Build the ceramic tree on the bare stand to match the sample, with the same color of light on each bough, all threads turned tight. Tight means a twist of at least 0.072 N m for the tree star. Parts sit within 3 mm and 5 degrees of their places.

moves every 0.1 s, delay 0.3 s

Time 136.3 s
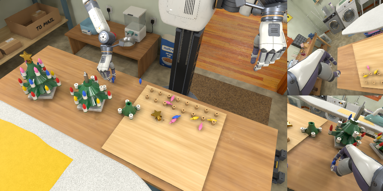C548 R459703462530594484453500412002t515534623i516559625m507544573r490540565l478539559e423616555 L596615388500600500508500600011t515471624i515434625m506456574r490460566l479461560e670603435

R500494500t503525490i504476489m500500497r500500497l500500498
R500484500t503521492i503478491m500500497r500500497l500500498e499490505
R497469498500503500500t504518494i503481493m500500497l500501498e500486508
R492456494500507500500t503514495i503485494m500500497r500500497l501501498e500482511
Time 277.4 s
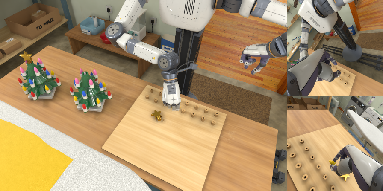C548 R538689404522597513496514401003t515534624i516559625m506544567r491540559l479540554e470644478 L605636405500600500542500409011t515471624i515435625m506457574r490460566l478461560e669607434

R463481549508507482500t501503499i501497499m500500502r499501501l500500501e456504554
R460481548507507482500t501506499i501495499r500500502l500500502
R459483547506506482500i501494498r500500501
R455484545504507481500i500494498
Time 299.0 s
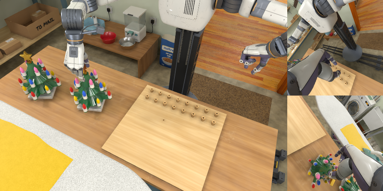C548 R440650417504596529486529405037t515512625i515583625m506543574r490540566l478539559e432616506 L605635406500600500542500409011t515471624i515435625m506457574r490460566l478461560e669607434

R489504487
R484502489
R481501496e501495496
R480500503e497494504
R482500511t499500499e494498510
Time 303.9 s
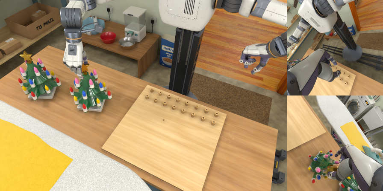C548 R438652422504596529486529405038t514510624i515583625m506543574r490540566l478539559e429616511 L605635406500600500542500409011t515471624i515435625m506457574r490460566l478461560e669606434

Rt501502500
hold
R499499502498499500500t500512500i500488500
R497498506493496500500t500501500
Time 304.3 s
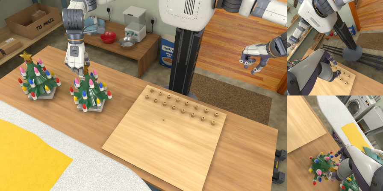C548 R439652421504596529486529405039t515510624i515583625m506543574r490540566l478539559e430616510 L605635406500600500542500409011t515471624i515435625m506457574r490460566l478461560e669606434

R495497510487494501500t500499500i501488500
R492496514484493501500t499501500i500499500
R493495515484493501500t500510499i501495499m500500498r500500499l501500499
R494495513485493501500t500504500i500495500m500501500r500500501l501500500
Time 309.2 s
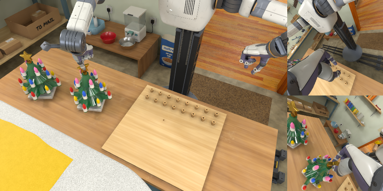C548 R435650427500600501488499599000t510535623i517554625m506545563r490543556l478542551e454589480 L605635406500600500542500409011t515471624i515435625m506457574r490460566l478461560e669607434

R502502499500521500500e513500491
R501502499500520500500e516498490
R501502498500516499500t516528488i504477489e516500490
hold
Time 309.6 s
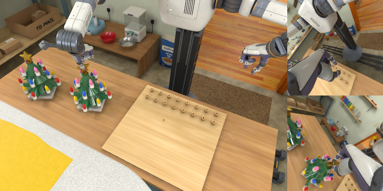C548 R435650427500600501500499600000t510535623i517554625m506545563r490543556l478542551e455589479 L605635406500600500542500409011t515471624i515435625m506457574r490460566l478461560e669607434

Rt518528488
hold
hold
R500502498500499500500t519527487
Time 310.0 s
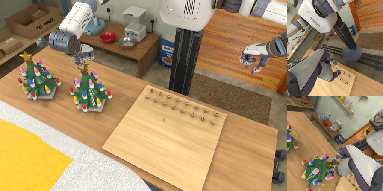C548 R435650427500600501517499599000t509535623i518554625m506545563r490543556l478542551e460589475 L605635406500600500542500409011t515471624i515435625m506457574r490460566l478461560e669606434

R500502499500487500500e497494504
R500502499500474500500e493488508
R500502499499466500500e486486514
R500502499499466500500e484489515
R499501499499477500500
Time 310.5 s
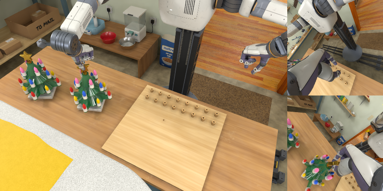C548 R435650427500600501507499600000t511535623i518554625m506545563r490543556l478542551e460588475 L605635406500600500542500409011t515471624i515435625m506457574r490460566l478461560e669606434

R499500498500489500500
hold
hold
hold
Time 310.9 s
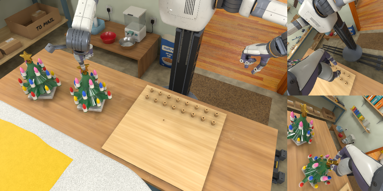C548 R436650427500600501471499596000t516534623i517555625m506545563r490543556l478542551e456584480 L605635406500600500542500409011t515471624i515435625m506457574r490460566l478461560e669607434

Rt510521492i503481492
Rt504507498i501493498
Rt500499500i500501500
Rt501497500i501503500
Rt501495500i500505500
Rt500489500i499512499m500498503r500498504l501498503
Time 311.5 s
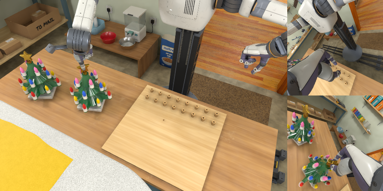C548 R436650427500600501470499595002t516534624i516556626m506545563r490543556l478542551e456583480 L605635406500600500542500409011t515471624i515435625m506457574r490460566l478461560e669607434

Rt499493500i498512499m500497505r500499504l500499503
Rt499497501i499507500m500500506r500498507l500499504
R500499500i499501500m500500506l500499502
R500491500m500501506r500500504l501497504
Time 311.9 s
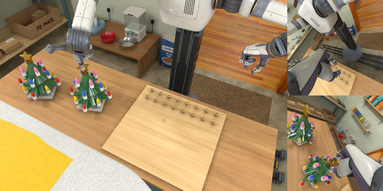C548 R435650427500600501470499595013t516526624i516565625m506544565r490542558l478541552e456584480 L605635405500600500542500409011t515471624i515435625m506457574r490460566l478461560e669607434

R501481501r500500502l501498503
R507470506r500500502
R516466514m500500501r500500502l500500502
R527469523
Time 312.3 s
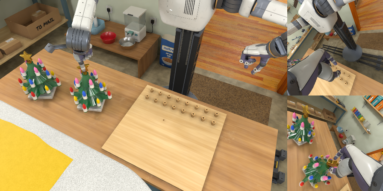C548 R436648427500600501470499595016t515525625i515569625m507543572r490541564l479539557e456583480 L605635405500600500542500409011t515471624i515435625m506457574r490460566l478461560e669607434

R534477529r500500501l500501501
R535484530e493472525
R531488526e506467518
R520494516e511473510
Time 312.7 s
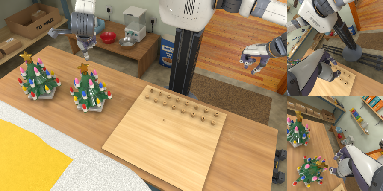C548 R442637433500600500470499595016t515525625i515569625m507543574r490541566l478538559e454574486 L605635405500600500542500409011t515471624i515435625m506457574r490460566l478461560e669607434

hold
hold
R499501499
hold
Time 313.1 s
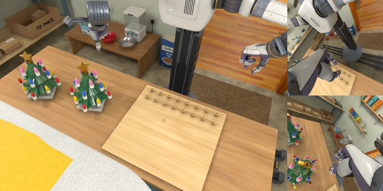C548 R453633441499600500470500595016t515525625i515569625m507543574r490541566l478539559e454563494 L605635406500600500542500409011t515471624i515435625m506457574r490460566l478461560e669607434

hold
R500500500499495495500
R498500499498490491500
R495501499498486487500
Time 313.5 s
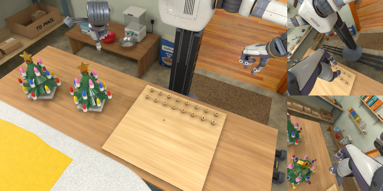C548 R453633441500600501470499595016t515525625i515569625m507543574r490541566l478539559e455562494 L605635405500600500542500409011t515471624i515435625m506457574r490460566l478461560e669607434

R494501499498486488500
R496501499498490491500
R499500499499495496500
hold
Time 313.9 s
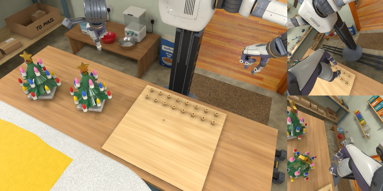C548 R452633441512599499458505591016t515525625i515569625m507543574r490541566l478539559e452563496 L605635406500600500542500409011t515471624i515435625m506457574r490460566l478461560e669607434

hold
hold
R498501499499494495500
R496501499497488490500
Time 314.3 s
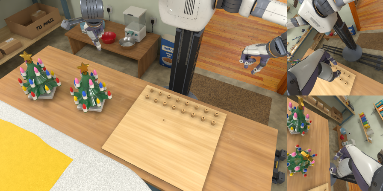C548 R452633441518598499452509588016t515525625i515569625m507543574r490541566l478539559e450564497 L605635406500600500542500409011t515471624i515435625m506457574r490460566l478461560e669607434

R494502498496484487500
R494501497496483487500
R495502497496483487500
R495502496496483487500e491506508
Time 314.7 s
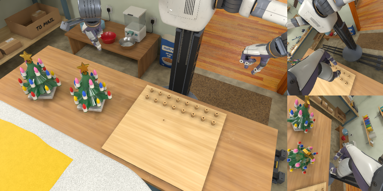C548 R451633440525597499445515582016t515525625i515569625m507543574r490541566l478539559e448565499 L605636405500600500542500409011t515471624i515435625m506457574r490460566l478461560e669607434

R495503497496483488500
R495502496495483488500
R495502497494483489500
R495502496494483489500
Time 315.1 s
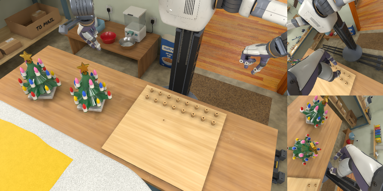C548 R450634439542591502432530567016t515525625i515569625m507543574r490541566l478539559e444568502 L605635406500600500542500409011t515471624i515435625m506457574r490460566l478461560e669607434

R495502496494482489500
R495502496494482490500
R495502496493482490500
R495503496493483490500
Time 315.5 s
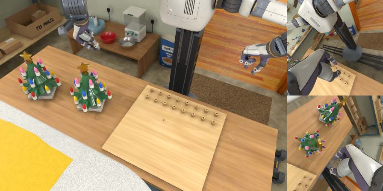C548 R449634438554584507424545548016t515525625i515569625m507543574r490540566l478539559e440571505 L605635406500600500542500409011t515471624i515435625m506457574r490460566l478461560e669607434

R495502496493483490500e495507504
R495503496493482491500
R496502496492482492500
R496502495492482492500
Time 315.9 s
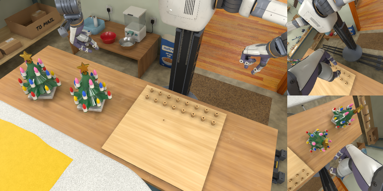C548 R447635437563577514423559525016t515525625i515569625m507543574r490541566l478539559e437575507 L605635406500600500542500409011t515471624i515435625m506457574r490460566l478461560e669607434

R496502495491482492500
R496503496491482493500
R496502496490482493500
R496502496490482494500
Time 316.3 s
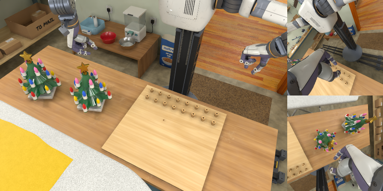C548 R445635435567571522427568500016t515525625i515569625m507543574r490540566l478539559e435578508 L605635406500600500542500409011t515471624i515435625m506457574r490460566l478461560e669607434

R496502496490482494500
R496502496490482495500e497505503
R496502496490482496500
R496501496489482496500
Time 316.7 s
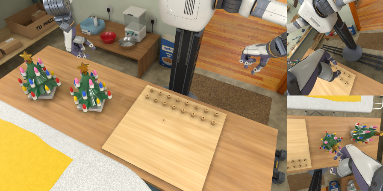C548 R444636434567569529437573474016t515525625i515569625m507543574r490540566l478539559e433582510 L605635406500600500542500409011t515471624i515435625m506457574r490460566l478461560e669607434

R497501496489482497500
R497502496488483497500
R497502496488483498500
R496502496488483498500
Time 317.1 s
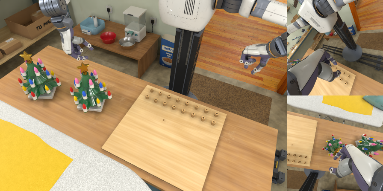C548 R442637433563569536450571450016t515525625i515569625m507543574r490540566l478539559e432585511 L605636405500600500542500409011t515471624i515435625m506457574r490460566l478461560e669607434

R497502496488482499500
R497501496488483500500
R497501497487483501500
R497501497487483501500e496505507
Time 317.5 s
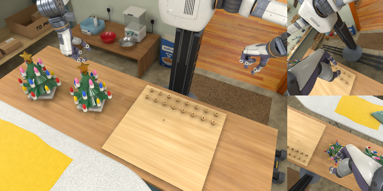C548 R441638431556573538466563430016t515525625i515569625m507543574r490540566l478539559e430588512 L605635406500600500542500409011t515471624i515435625m506457574r490460566l478461560e669607434

R497502497487483502500
R497502497487483503500
R497502498487484504500
R498501498486484504500
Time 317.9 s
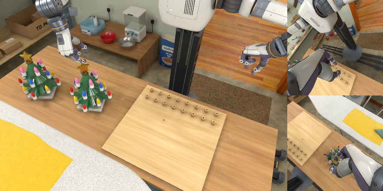C548 R439638430546581537484549414016t515525625i515569625m507543574r490540566l478539559e429591514 L605635406500600500542500409011t515471624i515435625m506457574r490460566l478461560e669607434

R498502498486484505500
R498502498486484505500
R498502498487485506500e497502510
R498503499487485507500
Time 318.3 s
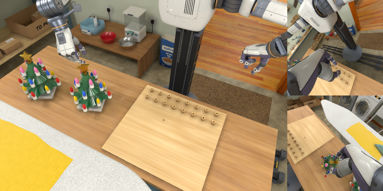C548 R438639429534589531502532405016t515525625i515569625m507543574r490540566l478539559e427593517 L605636405500600500542500409011t515471624i515435625m506457574r490460566l478461560e669606434

R498503499487485508500
R499502499487486509500
R499503500487486509500
R500504500487487510500
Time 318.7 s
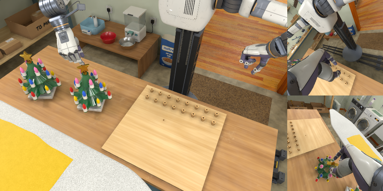C548 R436641427521596520520516403016t515525625i515569625m507543574r490540566l478539559e426595521 L605636405500600500542500409011t515471624i515435625m506457574r490460566l478461560e669607434

R500504501489489509500
R501504501491491507500
R500503500494494504500
hold
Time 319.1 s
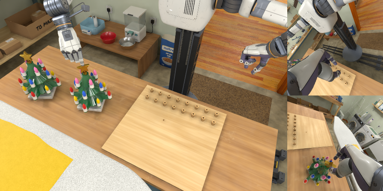C548 R435642427506600506536503407016t515525625i515569625m507543574r490540566l478539559e424597526 L605635406500600500542500409011t515471624i515435625m506457574r490460566l478461560e669607434

hold
hold
R501508501501503500500t500503500i500497500
R501515501500505500500t500508498i501494499r500500499
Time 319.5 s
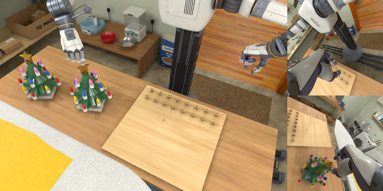C548 R435643426500600499542499409016t515525625i515569625m507543574r490540566l478539559e424599529 L605635406500600500542500409011t515471624i515435625m506457574r490460566l478461560e669607434

R501519501500506500500t500503500i500497500r500499500
R501516501500505500500t500509498i501493498r500500499
R501510500t500498500i500502500r500500501
R501504500i500501501
Rt500495501
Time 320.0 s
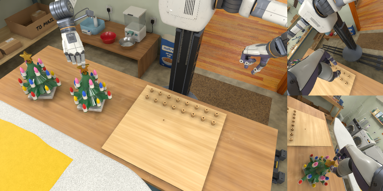C548 R436647427500600499538499407009t515530624i516565625m507543574r490540566l478539559e423600530 L605635406500600500542500409011t515471624i515435625m506457574r490460566l478461560e669607434

R500500500
hold
Rt500505500i500494500
hold
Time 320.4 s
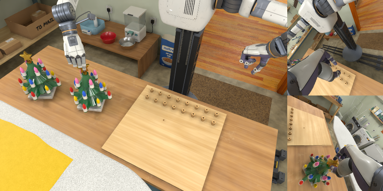C548 R436650427500600500535500406011t515529624i516565626m507543574r490540566l478539559e423601530 L605635406500600500542500409011t515471624i515435625m506457574r490460566l478461560e669607434

Rt500505500i500494500
Rt500504500i501494500
Rt500504500i501494500
Rt499502500i500499499
R499500500t501509497i502488495m500500499r500500498
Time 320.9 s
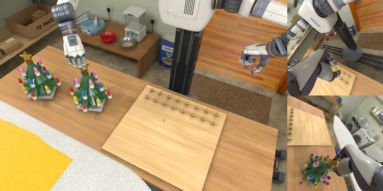C548 R436650427500600500535500407004t515533624i516560626m507543574r490540566l478539559e423601530 L605635406500600500542500409011t515471624i515435625m506457574r490460566l478461560e669607434

Rt502519492i504478490m500500497r500500497l501500497
Rt503527488i506471486
Rm500500497r500500497
Rm500500497r500500497l501500498
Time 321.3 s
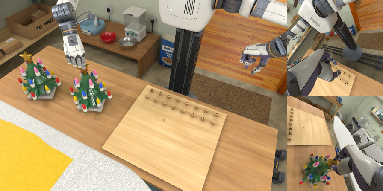C548 R436650427500600500535500407001t515535624i516558626m507543574r490540566l478539559e423601530 L605636406500600500542500409011t515471624i515435625m506457574r490460566l478461560e669607434

Rm500500497l500500498
Rm500500497r500500497l500500498
R500501500m500500497l500500498
Rm500500497r500501497l500501498
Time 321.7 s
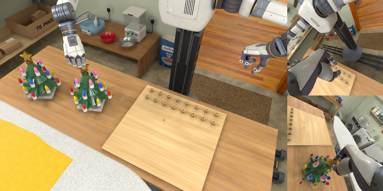C548 R436650427500600500536500407000t516536624i516556625m507544569r490540562l479539556e423601530 L605636405500600500542500409011t515471624i515435625m506457574r490460566l478461560e669607434

R500502500
R500503500500509500500m500500497r500501498l500501498e500493503
R499503500500524500500
R499502501500538500500m500501498r500501498l500501499
R499503501500543500500
R499503500501545500500e501498495
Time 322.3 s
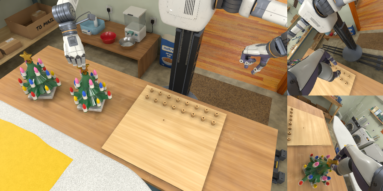C548 R436650427500600499533499406000t515536624i516556625m507544565r490541558l479540552e423601530 L605635406500600500542500409011t515471624i515435625m506457574r490460566l478461560e669607434

R498502500500541500500t509526489r499501499e500511491
R497502500500527500500t512526489i505474487
hold
Rt516526489i504476488r500501500
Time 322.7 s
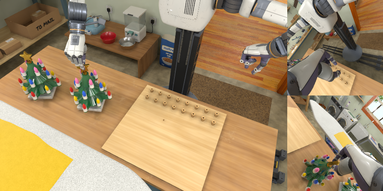C548 R436650427500600500482500402000t509536623i516556625m507545563r490542556l478541551e423596532 L605636406500600500542500409011t515471624i515435625m506457574r490460566l478461560e669607434

hold
Rt517527488
R498502502501488500500
R498502502501471500500
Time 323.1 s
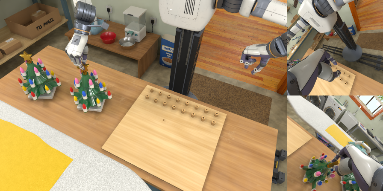C548 R436650426500600499459499409000t507536623i518554625m507545563r490543556l478541551e423599530 L605636406500600500542500409011t515471624i515435625m506457574r490460566l478461560e669606434

R498502502500458500500t518527488
R498502501500454500500
R499502501500458500500
R500502500500473500500
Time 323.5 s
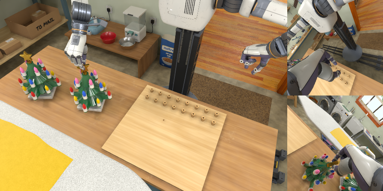C548 R436650427500600500481500402000t510536623i518555625m507545563r490543556l478541551e423600531 L605636405500600500542500409011t515471624i515435625m506457574r490460566l478461560e669606434

R500501501
hold
hold
Rt506518493i502483493
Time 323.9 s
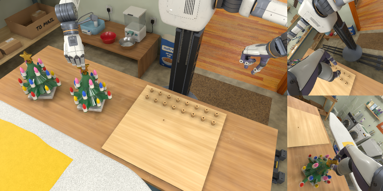C548 R435650427500600499526499404000t517535624i517556625m507545563r490543556l478541551e423603531 L605636405500600500542500409011t515471624i515435625m506457574r490460566l478461560e669606434

Rt501504499i500496499
Rt500498500i500501500
Rt500496500i500503500
Rt501494500i500507500m500500501r500500501l500500501
Rt500490500i499511499m500499505r500498503
Rt499493500m500499504l501498505
Rt499497500i499505499m500499507r500498506l500499503
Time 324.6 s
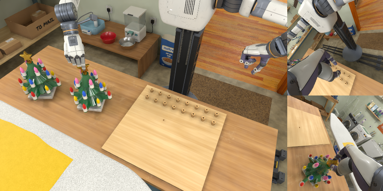C548 R436650427500600500527500404004t516533624i517559626m507545563r490543556l478541551e423603531 L605635406500600500542500409011t515471624i515435625m506457574r490460566l478461560e669606434

Ri499501500m499500506r500499505l501497504
Rm499500506r500500504l501498503
R500498499m500500502r500500502l501499503
R500493500i500499500m500500502r500500502
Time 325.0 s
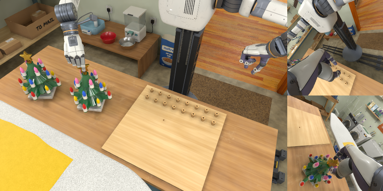C548 R436650427500600500527500404017t516525624i516569625m507543568r490541560l478540555e423603531 L605635406500600500542500409011t515471624i515435625m506457574r490460566l478461560e669606434

R500487500500499500500r500500502
R500481500500495500500l500501501e501491497
R500480500500490500500
R500483500500488500500
